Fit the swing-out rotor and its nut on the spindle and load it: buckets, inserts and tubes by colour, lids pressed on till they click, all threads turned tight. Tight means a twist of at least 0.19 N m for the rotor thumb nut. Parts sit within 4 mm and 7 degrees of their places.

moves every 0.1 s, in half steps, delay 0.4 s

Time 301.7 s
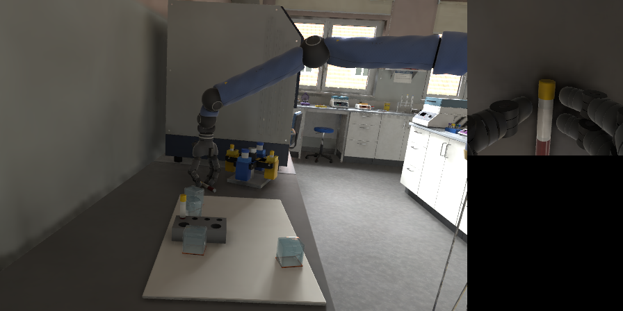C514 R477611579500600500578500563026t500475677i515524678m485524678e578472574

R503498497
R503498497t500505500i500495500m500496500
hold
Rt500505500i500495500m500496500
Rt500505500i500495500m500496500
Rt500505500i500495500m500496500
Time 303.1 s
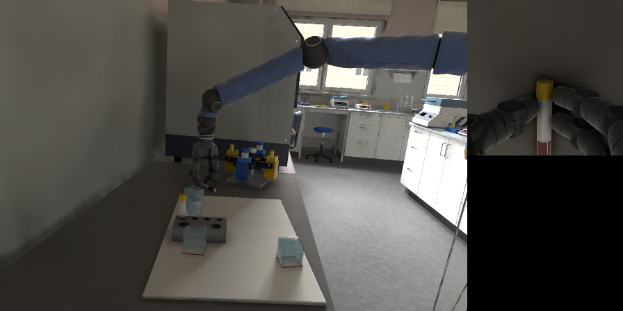C514 R477612579500600500578500563012t500482677i515516678m485517678e577472574

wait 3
R507498496502498500500
R510496492502494500500e497518497
R513496487500490500500
R518496484500488500500
R520496478500486500500e503514505
R522496477500484500500e509524513
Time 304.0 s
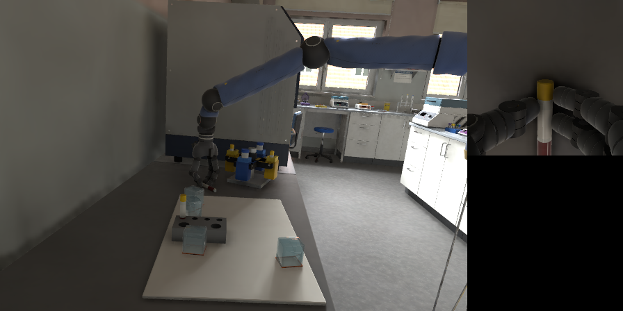C514 R477611578500600501577500564011t500483677i515517678m485517678e578472575

R524498477500482500500e509520513
R525496473500480500500e507516512
R527492472500480500500e506516516
R527490472500478500500e508516516
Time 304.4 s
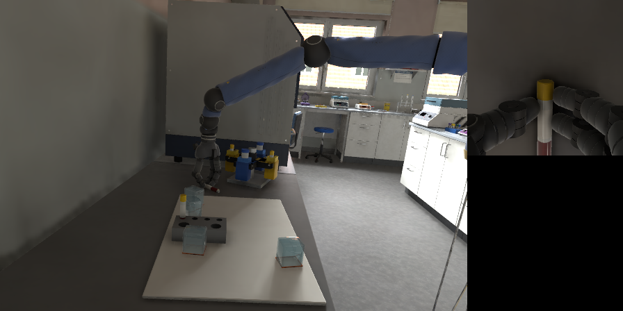C514 R480611575500600500570500571011t500483677i515517678m485517678e580472579

R527488472500478500500
R530490470500478500500
R530488468500476498500
R530488470500476498500
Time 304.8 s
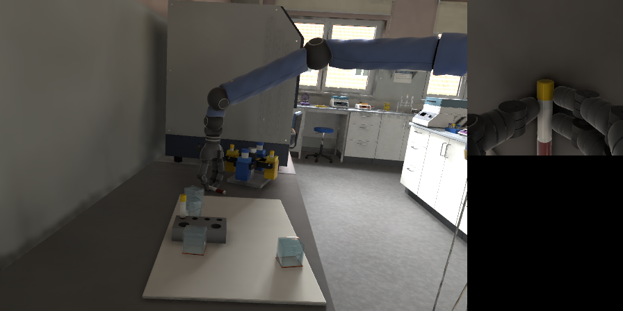C514 R484611570499600501561500579011t500483677i515517678m485517678e583473583

R528490470498478500500
R530496470498478500500
R528498470500478500500e502510507
R525496471500478500500e504518509
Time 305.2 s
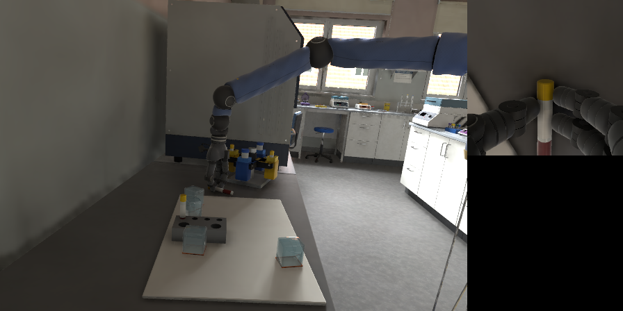C514 R491609563500600501544499590011t500483677i515517678m485517678e585469588

R525496473500480498500e501514506
R527496474500480498500
R525496475500482500500
R522494477498484500500
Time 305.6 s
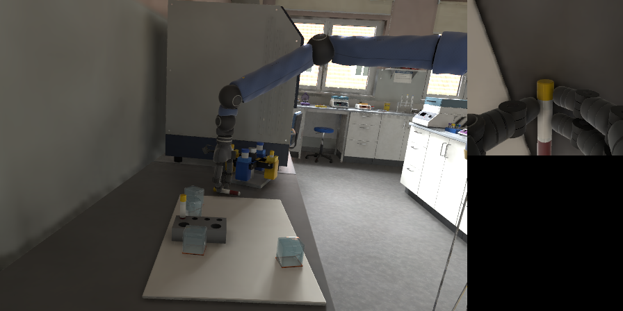C514 R496609558499600501530500595011t500483677i515517678m485517678e587468590

R521498480498484500500
R516500483500486500500
R513500487500490500500
R511498488500494500500
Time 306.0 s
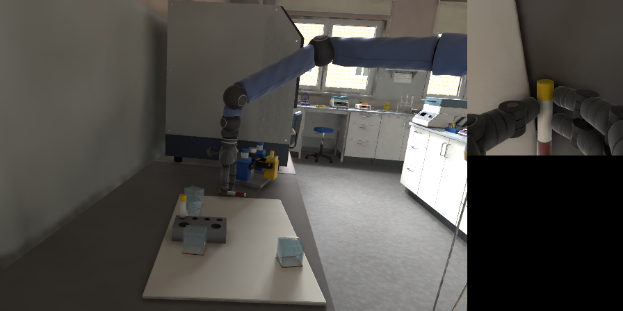C514 R501609552499600500515500599011t500483677i515517678m485517678e589468592

hold
R503496495
hold
hold
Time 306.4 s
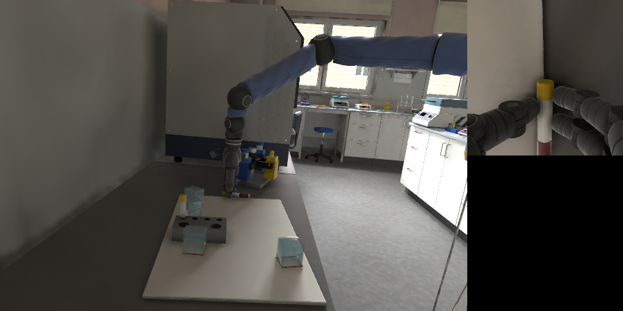C514 R504609549500600500505500600011t500483677i515517678m485517678e589468593

R503498497500498500500t500506498i500495499m500496499
R503498497500496500500t500505498i500496499
R503498497494496501500t500502500i500499500m500499500
R502500499488498499500t500499500i500501500m500501500
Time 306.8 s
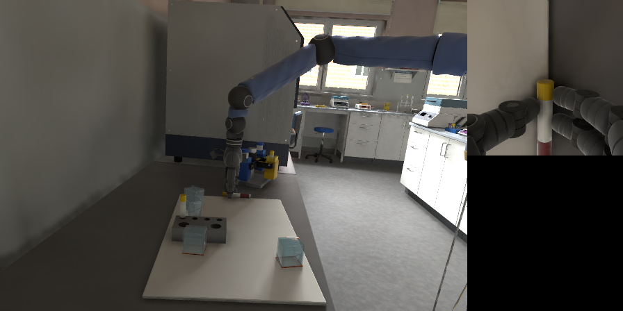C514 R504609548500600500505500600011t500483677i515517678m485517678e589468593

R501500502484498500500t500498500i500502500m500502500
R501502502482496500500t500498500i500503500m500503500
R500502502482496500500t500498500
R500500500484496500500m500500499
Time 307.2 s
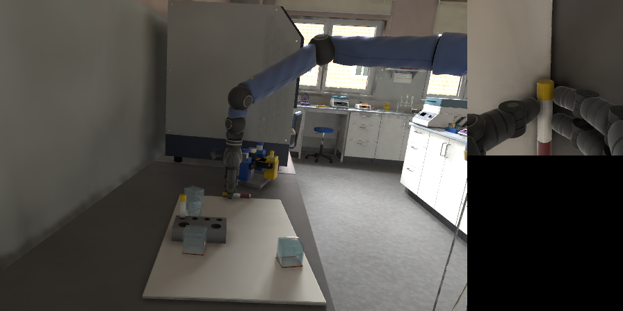C514 R505609548500600497503503600012t500483677i515517678m485517678e590468594

R502498500m500499500
hold
Rt500499500
Rt500505500i500495500m500496500
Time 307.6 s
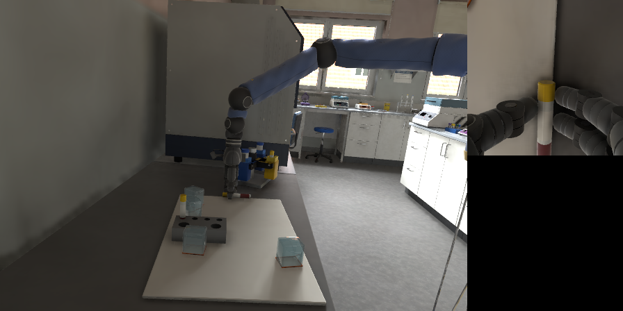C514 R504610548501599484500516599017t500480677i515520678m485520678e594471599

Ri500494500m500495500
Rt500506500i500494500m500495500
Rt500502499i500498499m500499499
Rt500505497i500496497m500497498
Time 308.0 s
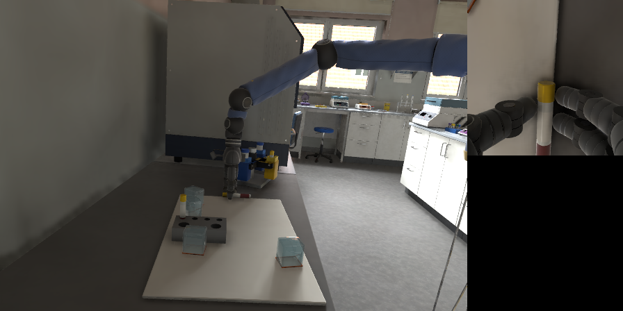C514 R504610548500598482499518598016t500480677i515519679m485518678e594471600

Rt500508496i500494497m500495497
hold
hold
R502494499
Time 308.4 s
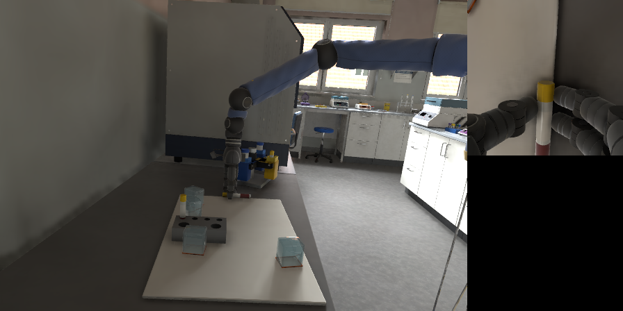C514 R504610549500598482500518598013t500482677i515517679m485517678e594471600

R502492499
R502488499
R501484496500502500500
R501482496500504500500
R501480494501506502500
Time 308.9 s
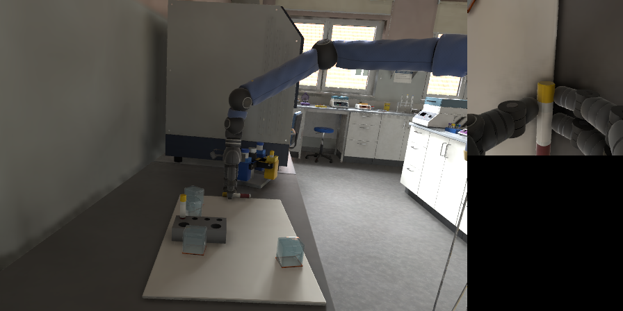C514 R504610549500598482500518598012t500482676i515517678m485517678e594471600

R500478492504508507500
R500476490505512512500
R502476490506514518500
R502478490507516522500
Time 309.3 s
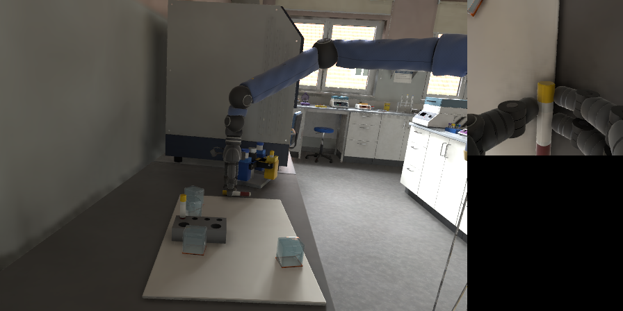C514 R504608548500598482501518598012t500482676i515517678m485517678e595470600

R501478486510518525500
R500478484512520528500
R500478482513520530500
R500478484513520530500
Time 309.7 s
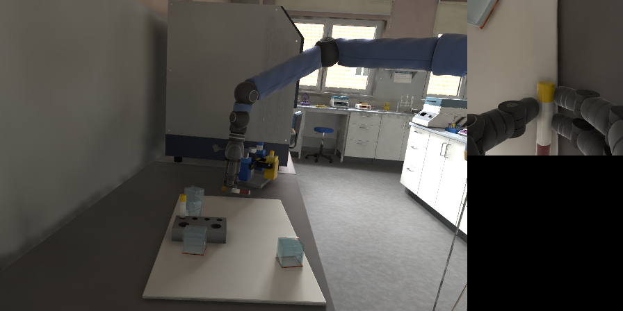C514 R504603547488598487509514599012t500483676i515517678m485517678e600468606

R500480482514522528500e495500495
R500482482516522528500e483502484
R500484482516520528500e480504479
R500484484516520528500
